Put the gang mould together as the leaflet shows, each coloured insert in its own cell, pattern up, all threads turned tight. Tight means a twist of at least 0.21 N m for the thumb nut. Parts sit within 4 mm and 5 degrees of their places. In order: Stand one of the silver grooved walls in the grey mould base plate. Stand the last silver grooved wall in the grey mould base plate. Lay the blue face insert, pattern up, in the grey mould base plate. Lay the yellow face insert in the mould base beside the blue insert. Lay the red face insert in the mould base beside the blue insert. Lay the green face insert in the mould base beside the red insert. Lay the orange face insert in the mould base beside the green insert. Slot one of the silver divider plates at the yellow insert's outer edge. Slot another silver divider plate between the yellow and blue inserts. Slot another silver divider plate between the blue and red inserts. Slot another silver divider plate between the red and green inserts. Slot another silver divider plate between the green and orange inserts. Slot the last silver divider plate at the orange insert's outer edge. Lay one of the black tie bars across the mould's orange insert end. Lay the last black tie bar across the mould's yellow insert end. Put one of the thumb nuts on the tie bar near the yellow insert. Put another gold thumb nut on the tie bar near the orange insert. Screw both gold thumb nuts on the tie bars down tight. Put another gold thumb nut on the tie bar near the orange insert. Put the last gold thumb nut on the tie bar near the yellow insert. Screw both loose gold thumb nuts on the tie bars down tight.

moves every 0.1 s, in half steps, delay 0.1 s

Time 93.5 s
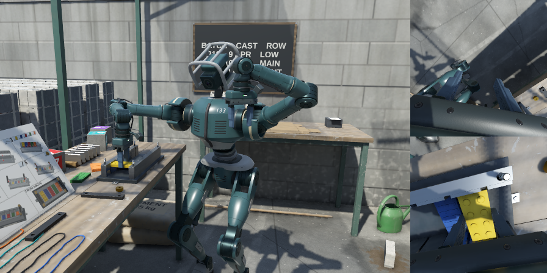C513 R408610577499600500484500401048e385554649 L529555534500600500409500459064e595527556

R499510502
R499510502
R500510500
R500510500
R500510500
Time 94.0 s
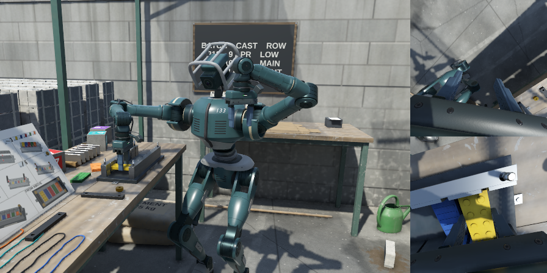C513 R408613577499600500484500401048e384556649 L529555534500600500409500459064e595527556

R500510500
R500510500
R500510500
R500510500
R500510500
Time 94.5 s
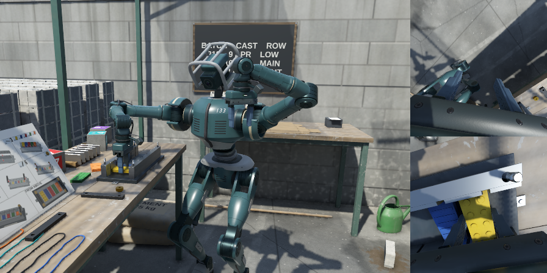C513 R408616577499600500484500401048e384557649 L529555534500600500409500459064e595527556

R500510500
R500512500
R500512500
R500510500
R500500500
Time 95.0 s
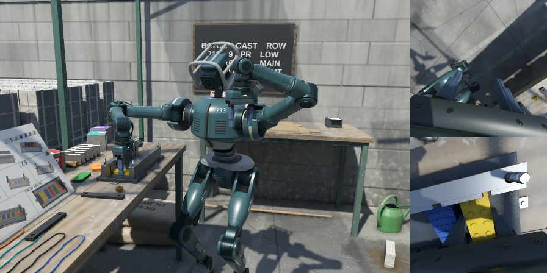C513 R408618577499600500484500401048e384558649 L529555534500600500409500459064e595527556

hold
hold
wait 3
R500500500500500500510
R500500500500500500505
hold
